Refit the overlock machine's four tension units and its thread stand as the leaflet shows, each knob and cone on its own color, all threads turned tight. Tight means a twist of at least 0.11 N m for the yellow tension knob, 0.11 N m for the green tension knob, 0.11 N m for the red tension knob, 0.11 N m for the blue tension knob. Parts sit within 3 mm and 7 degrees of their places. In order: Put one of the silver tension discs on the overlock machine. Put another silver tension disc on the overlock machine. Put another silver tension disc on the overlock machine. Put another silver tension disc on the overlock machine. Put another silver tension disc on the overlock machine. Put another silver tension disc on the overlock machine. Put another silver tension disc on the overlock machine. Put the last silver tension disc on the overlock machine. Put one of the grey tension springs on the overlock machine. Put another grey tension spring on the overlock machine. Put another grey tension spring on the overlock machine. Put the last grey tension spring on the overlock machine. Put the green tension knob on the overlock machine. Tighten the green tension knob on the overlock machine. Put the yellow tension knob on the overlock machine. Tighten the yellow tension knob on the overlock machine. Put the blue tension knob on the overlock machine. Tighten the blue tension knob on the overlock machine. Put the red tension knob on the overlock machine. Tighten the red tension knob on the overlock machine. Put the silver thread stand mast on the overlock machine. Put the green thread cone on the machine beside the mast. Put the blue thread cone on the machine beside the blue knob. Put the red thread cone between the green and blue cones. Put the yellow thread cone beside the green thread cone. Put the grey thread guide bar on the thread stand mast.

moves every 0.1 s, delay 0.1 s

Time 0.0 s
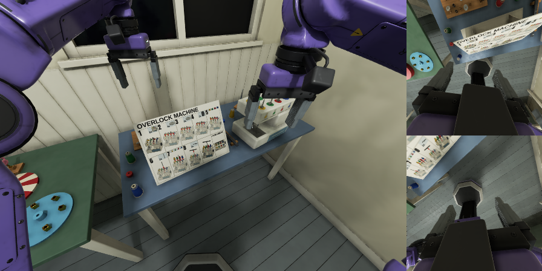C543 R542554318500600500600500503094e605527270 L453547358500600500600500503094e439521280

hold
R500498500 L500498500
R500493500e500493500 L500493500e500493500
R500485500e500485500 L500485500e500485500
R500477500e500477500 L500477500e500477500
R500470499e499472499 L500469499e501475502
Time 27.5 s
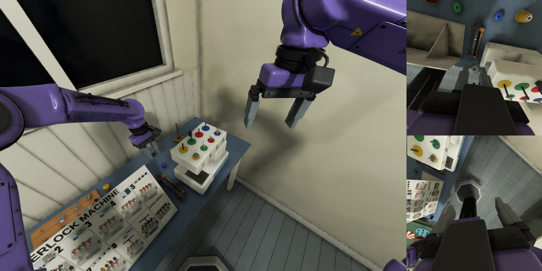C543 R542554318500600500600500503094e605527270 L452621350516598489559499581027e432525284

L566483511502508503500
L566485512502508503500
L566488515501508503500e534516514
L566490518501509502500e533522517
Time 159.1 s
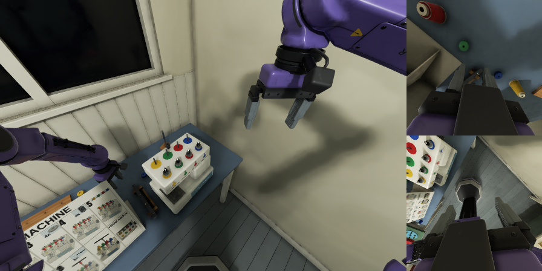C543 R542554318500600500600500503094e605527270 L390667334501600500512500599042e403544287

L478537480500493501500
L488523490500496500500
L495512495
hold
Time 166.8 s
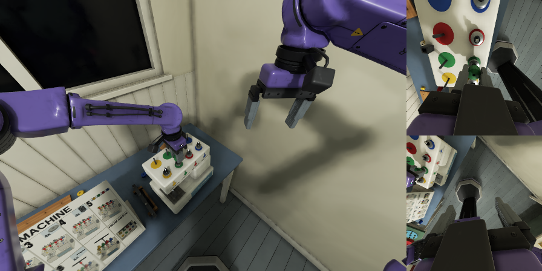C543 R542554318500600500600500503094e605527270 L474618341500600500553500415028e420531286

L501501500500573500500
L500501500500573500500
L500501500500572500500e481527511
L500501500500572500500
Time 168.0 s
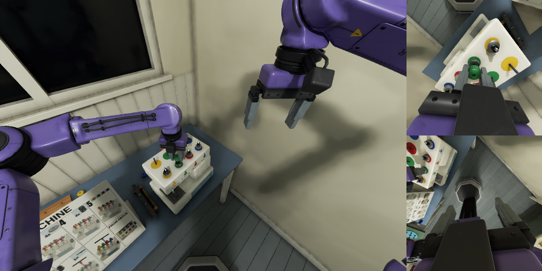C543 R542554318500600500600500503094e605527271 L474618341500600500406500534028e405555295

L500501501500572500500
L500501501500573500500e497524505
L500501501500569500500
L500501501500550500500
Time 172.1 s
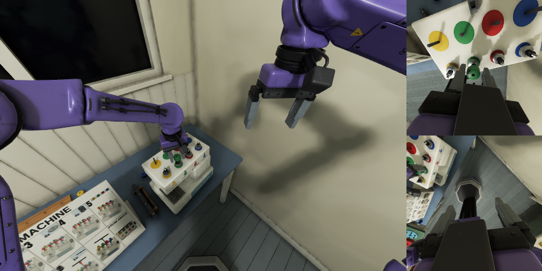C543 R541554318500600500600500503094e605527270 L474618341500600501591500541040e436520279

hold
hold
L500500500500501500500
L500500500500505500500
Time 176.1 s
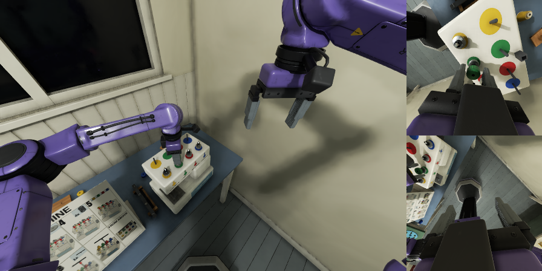C543 R542554318500600500600500503094e605527270 L474618341499600500478500598040e404564296

L500500500500437500500
L500500500500430500500
L500499500500428500500e503478495
L500499499500428500500
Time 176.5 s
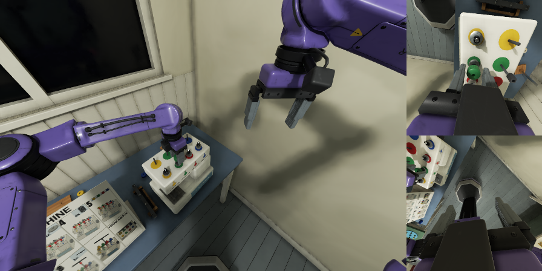C543 R542554318500600500600500503094e605527270 L474619341500600499417500557040e405558295

L500499500501428500500
L500500500500428500500e507476494
L500500500500428500500
L500500500500428500500e508479494
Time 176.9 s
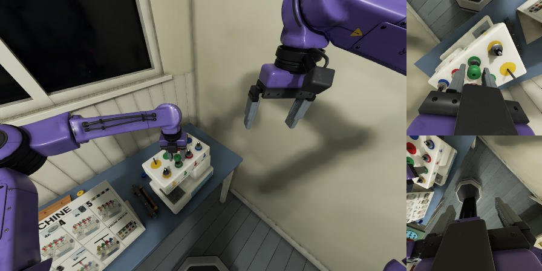C543 R542554318500600500600500503094e605527270 L474619341500600500403500477040e407550293

L500499500500428500500
L500500500500428500500
L500500500500428500500e513476492
L500500500500428500500
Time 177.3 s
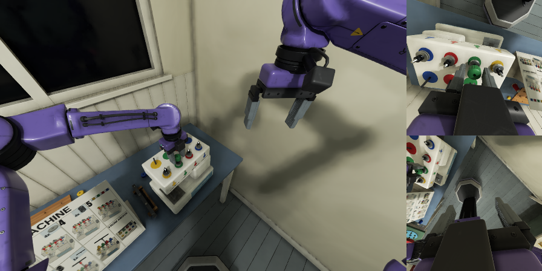C543 R542554318500600500600500503094e605527270 L474619341500600500451500413040e410542291

L500499500500428500500
L500499499500428500500e518475491
L500499499500429500500
L500500499499429500500
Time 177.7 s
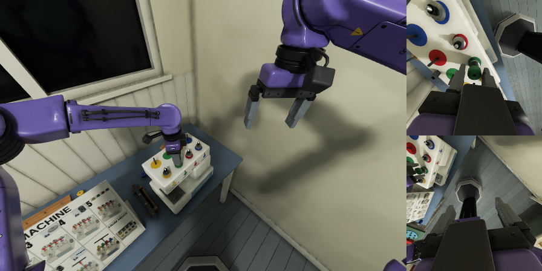C543 R542554318500600500600500503094e605527270 L474619341500600500532500405040e416534288

L500500500500428500500e525477489
L500500501500428500500
L500499501500428500500
L500499500500428500500
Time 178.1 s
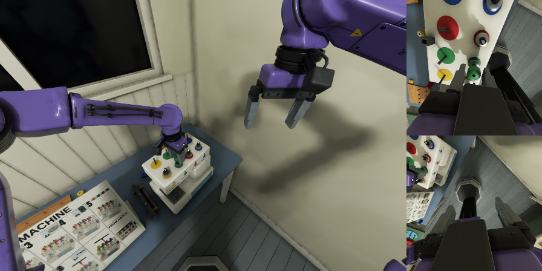C543 R542554318500600500600500503094e605527270 L474619341500600500591500459040e425526284

L500499500500428500500e531482487
L500499500500432500500
L500500500500451500500
hold
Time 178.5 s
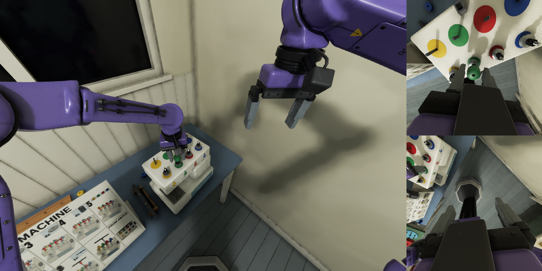C543 R542554318500600500600500503094e605527270 L474619341500600500594500535040e435521280

hold
L499500500500499500460
hold
hold
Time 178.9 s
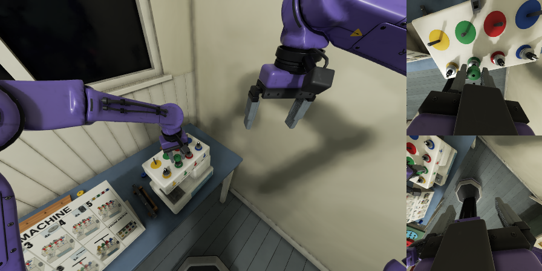C543 R542554318500600500600500503094e605527270 L474619341500600500591500542028e437521280

hold
L500499500500504500500
L500499500500523500500
L501500500500545499500
L500500500500563499500e468515511
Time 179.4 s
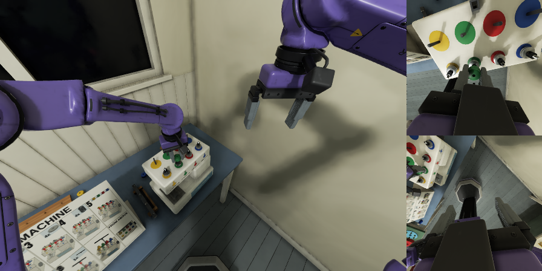C543 R542554318500600500600500503094e605527270 L474619341500600500595500530028e434522281

L500500500500570499500
L500500500500572499500e465521513
L500500500500572500500
L500500500500572500500e470524513
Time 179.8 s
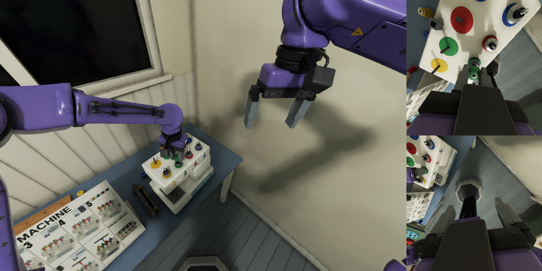C543 R542554318500600500600500503094e605527270 L474619341500600500588500453028e423527285

L500500500500572500500
L500500500500572500500
L500500500500572500500e477526511
L499500500500572500500
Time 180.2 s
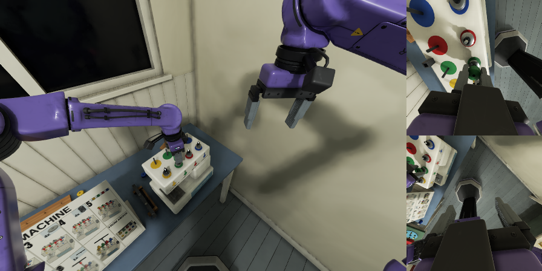C543 R542554318500600500600500503094e605527270 L474619341500600500525500403028e415535288

L499500500500571500500
L499500501500571500500e484526509
L499500501500572500500
L499500501500572500500
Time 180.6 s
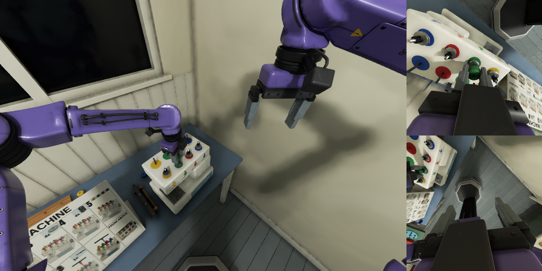C543 R542554318500600500600500503094e605527270 L474619341500600500446500416028e409544292

L499500501500572500500e489526507
L499500501500572500500
L500500501500572500500
L500500501500572500500e494523506
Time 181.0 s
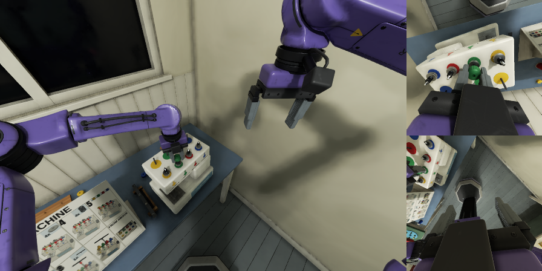C543 R542554318500600500600500503094e605527270 L474619341500600500401500484028e405552294

L500500501500572500500
L500500501500572500500e495525506
L500500501500572500500
L500500501500572500500
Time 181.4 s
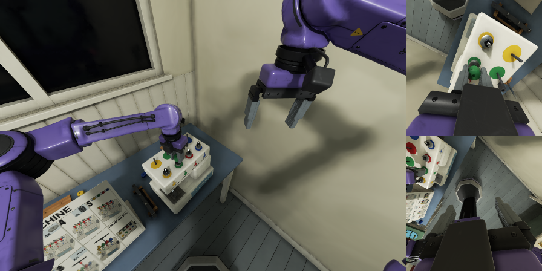C543 R542554318500600500600500503094e605527270 L474619341500600500421500562028e404560295

L500500501500568500500e498522504
L500500501500549500500
L500500501500527500500
hold
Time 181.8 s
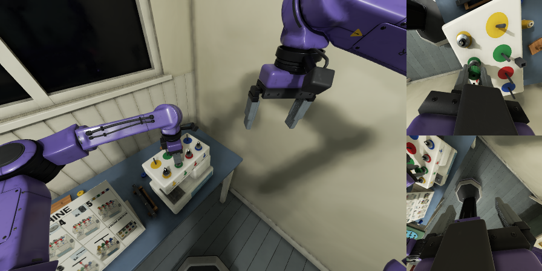C543 R542554318500600500600500503094e605527270 L474619341500600500480500598028e403566296

hold
hold
L500500501501499500513
hold
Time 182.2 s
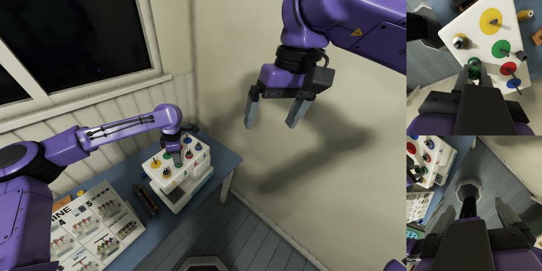C543 R542554318500600500600500503094e605527271 L474619341500600500485500599030e403566297

L501500500500500500500
hold
L501500499500496500500
L501500499500477500500
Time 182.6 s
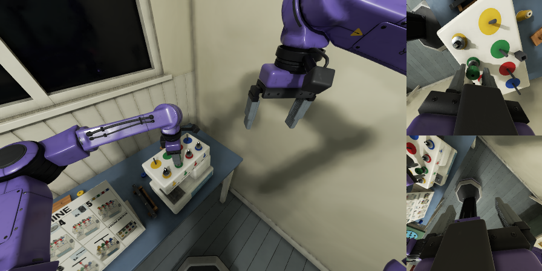C543 R542554318500600500600500503094e605527270 L474619341500600500484500599041e403566296

L500500499500454500500e502486498
L501500499500437500500
L500500500500430500500
L500499500500429500500e505477496
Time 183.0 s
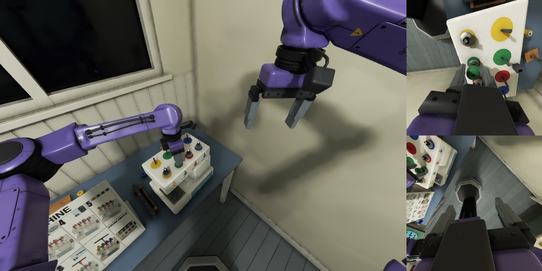C543 R542554318500600500600500503094e605527270 L474619341500600500439500579041e404560295

L500499500500428500500
L500499500500428500500e506479496
L500500500500428500500
L500500500500428500500
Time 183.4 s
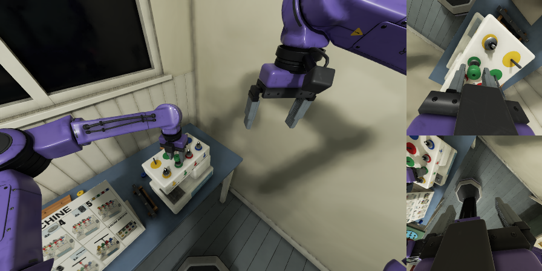C543 R542554318500600500600500503094e605527270 L474619341500600500400500508041e406553294

L500500500500428500500e509477494
L500499500500428500500
L500499500500428500500e511478493
L500499500500428500500
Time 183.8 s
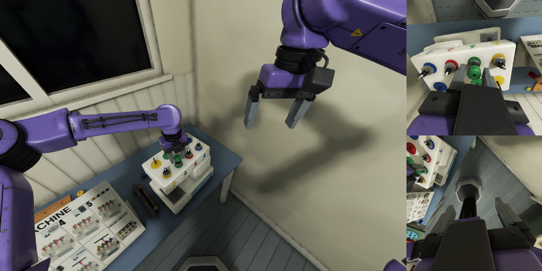C543 R542554318500600500600500503094e605527270 L474619341500600500427500432041e409545292

L500500500500428500500
L500500500500428500500e516476492
L500500499500428500500
L500499499500428500500
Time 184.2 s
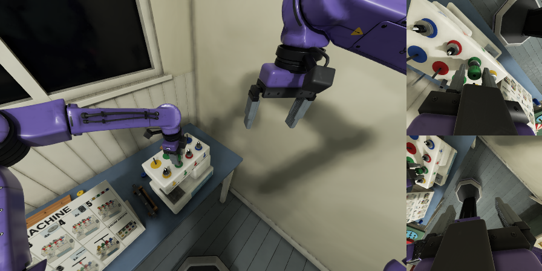C543 R542554318500600500600500503094e605527270 L474619341500600500501500400041e414536289

L500499500500428500500e522476489
L500499500500428500500
L500500500500428500500
L500500500500428500500e528479488
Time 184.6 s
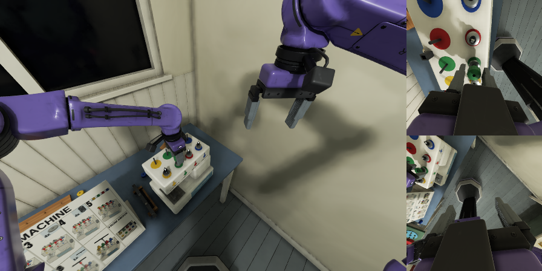C543 R542554318500600500600500503094e605527270 L474619341500600500574500433041e423528285

L500500500500428500500
L500499500500428500500
L500499500500432500500
L500499500500451500500
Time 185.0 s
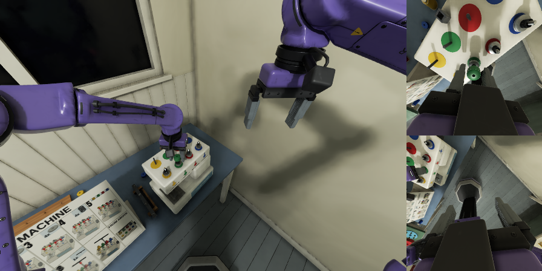C543 R542554318500600500600500503094e605527270 L474619341500600500599500510041e433522281

hold
hold
L499500501500499499460
hold
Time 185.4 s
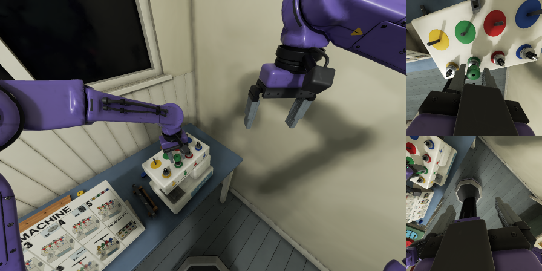C543 R542554318500600500600500503094e605527270 L474619341500600500591500542041e437521280

L500500500
hold
L500500500500504500500
L501500500500523500500e486505505
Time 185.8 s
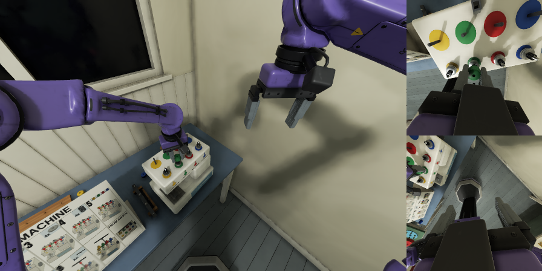C543 R542554318500600500600500503094e605527270 L474619341500600500591500541028e437521280

L501500500500546500500
L500500500500563500500
L500500500500570500500e466518513
L500500500500572500500
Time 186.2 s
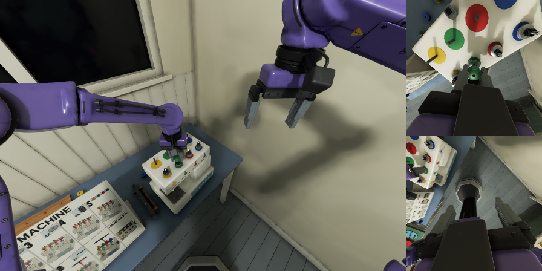C543 R542554318500600500600500503094e605527270 L474619341500600500598500483028e428525283

L500500500500572500500
L500500500500572500500
L500500500500572500500e473525512
L500500500500572500500
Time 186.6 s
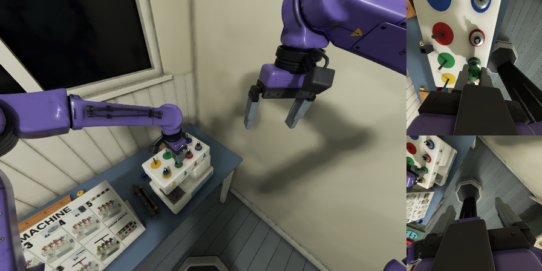C543 R542554318500600500600500503094e605527270 L474619341500600500553500415028e419532287

L499500500500572500500
L499500500500572500500e480527510
L499500500500572500500
L499500501500572500500
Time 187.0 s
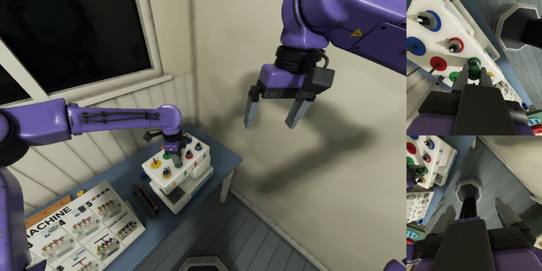C543 R542554318500600500600500503094e605527270 L474619341500600500473500404028e411541290

L499500501499572500500e486526508
L499500501499572500500
L499500501499571500500
L499500501500571500500e491525507
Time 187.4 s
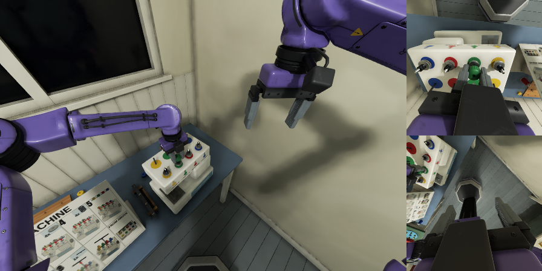C543 R542554318500600500600500503094e605527270 L474619341500600500411500454028e407549293

L499500501500572500500
L500500501500572500500
L500500501500572500500e495524506
L500501501500572500500
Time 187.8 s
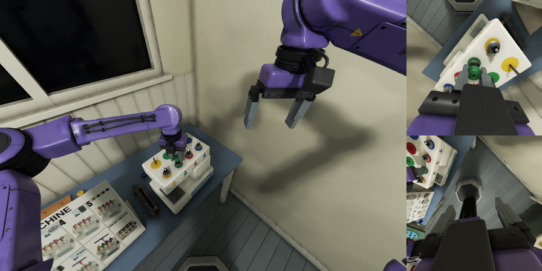C543 R542554318500600500600500503094e605527271 L474619341500600500406500535028e405557295

L500501501500572500500
L500501501500572500500e497523504
L500501501500568500500
L500501501500549500500
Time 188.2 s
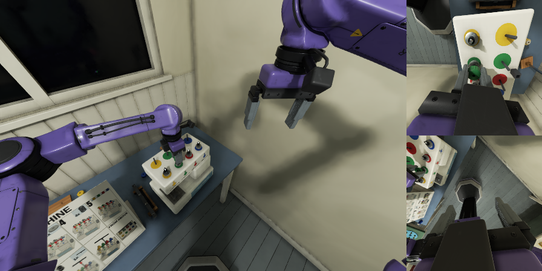C543 R542554318500600500600500503094e605527270 L474619341500600500461500592028e403564296

L500501501500527500500
hold
hold
hold
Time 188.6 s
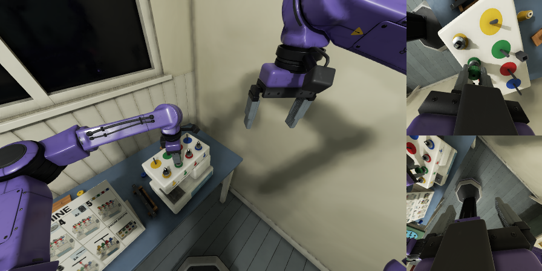C543 R542554318500600500600500503094e605527271 L474619341500600500484500599028e403566297

L501501501500500500512
hold
hold
L501500499
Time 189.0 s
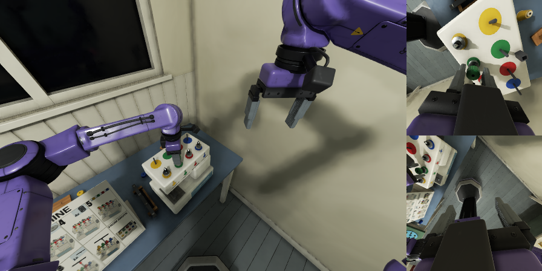C543 R542554318500600500600500503094e605527270 L474619341500600500485500599040e403566296

L501499499500496500500
L500499499500478500500e500495499
L500500499500457500500
L500500500500441500500
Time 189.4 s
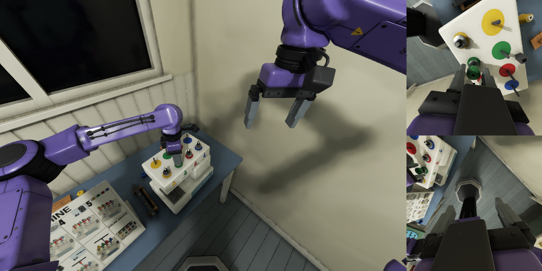C543 R542554318500600500600500503094e605527270 L474619341500600500466500594040e403564296

L500500500500435500500e503480497
L500499500500434500500
L500499500500433500500
L500499500500433500500e505480496
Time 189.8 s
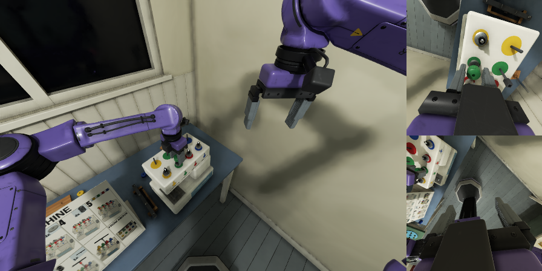C543 R542554318500600500600500503094e605527270 L474619341500600499411500545040e404558295

L500500500500433500500
L500500500500433500500
L500500499500433500500e508478495
L500499500500433501500
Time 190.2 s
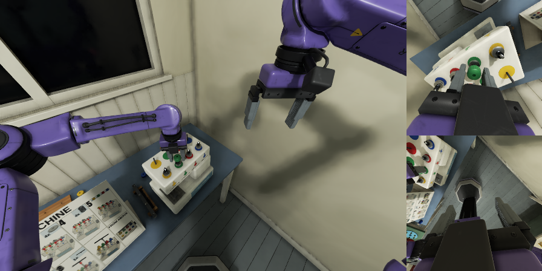C543 R542554318500600500600500503094e605527270 L474619341500600500405500470040e407550293

L500499500500433500500e510479494
L500499500500433500500
L500500500500433500500e511479493
L500500500500433500500
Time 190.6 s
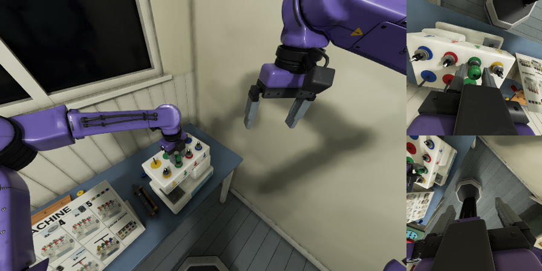C543 R542554318500600500600500503094e605527270 L474619341500600500453500412040e410543291

L500500500500433500500
L500499500500433500500e517477492
L500499500500433500500
L500499499500434500500
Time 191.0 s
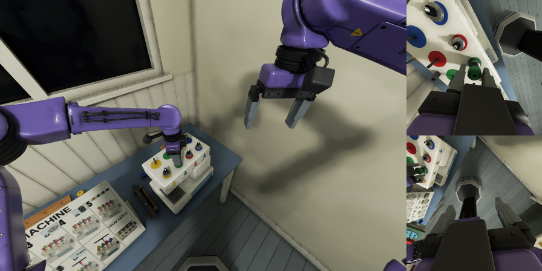C543 R542554318500600500600500503094e605527270 L474619341500600500528500404040e415535288

L500500500500434500500e522479490
L500500500500434500500
L500500500500433500500
L500499500500433500500e527480489
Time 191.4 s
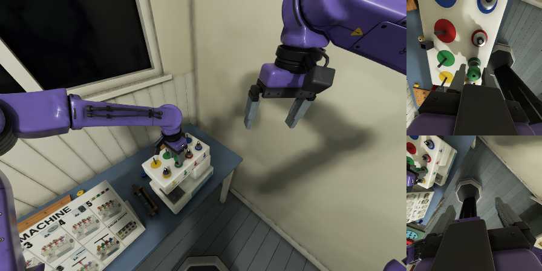C543 R542554318500600500600500503094e605527270 L474619341500600500587500450040e424528285

L500499500500436500500
L500500500500455499500
L500500500500476499500
hold
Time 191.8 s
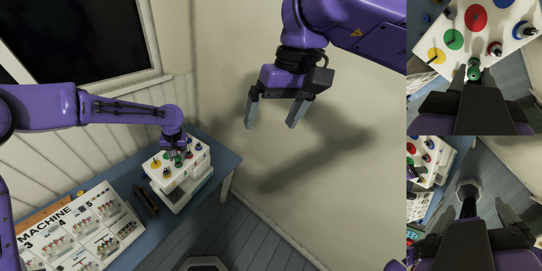C543 R541554318500600500600500503094e605527270 L474619341500600501600500507040e430523282

L499500500500498500460
hold
hold
hold
